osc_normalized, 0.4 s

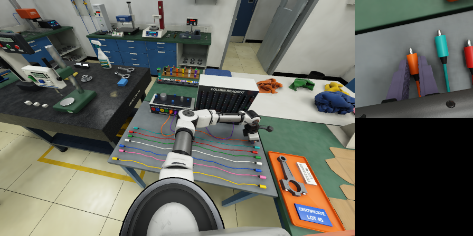R 612 -517 15, -10 -41 -91, -97 24 0, 14. Base. Camera 248 -6 678, 67 -5 -74, -8 -100 0

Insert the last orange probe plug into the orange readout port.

[0.008, 0.013, 0.062, -0.001, -0.009, 0.039, 0.99, 0.000, 0.000, 0.000]
